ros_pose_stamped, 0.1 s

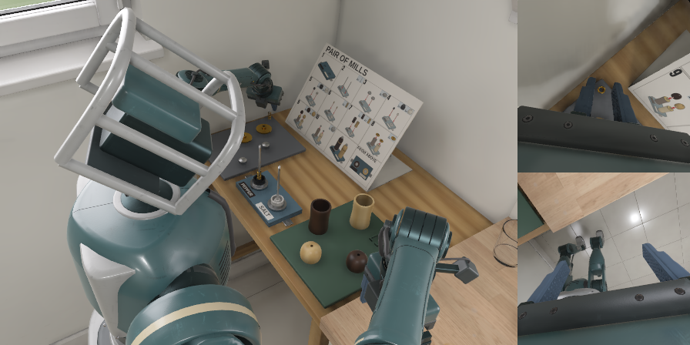R 333 -250 324, 0 0 -100, 0 -100 0, 110. L 507 746 65, 35 41 -84, 76 -65 0, 26. Base. Camera 15 -558 977, 25 71 -66, 95 -32 2
right_pose: {position: {x: 0.3334, y: -0.2498, z: 0.3245}, orientation: {x: -1.000, y: 0.000, z: 0.000, w: 0.000}}
right_gripper: {position: 0.1100}
left_pose: {position: {x: 0.5074, y: 0.7456, z: 0.0652}, orientation: {x: -0.871, y: -0.402, z: -0.255, w: 0.119}}
left_gripper: {position: 0.0256}
base: {forward: 0.0000, left: 0.0000, turn_left: 0.000}

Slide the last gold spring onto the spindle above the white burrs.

right_pose: {position: {x: 0.3332, y: -0.2499, z: 0.3245}, orientation: {x: -1.000, y: 0.000, z: 0.000, w: 0.000}}
left_pose: {position: {x: 0.5082, y: 0.7458, z: 0.0637}, orientation: {x: -0.870, y: -0.402, z: -0.259, w: 0.121}}
base: {forward: 0.0000, left: 0.0001, turn_left: 0.000}
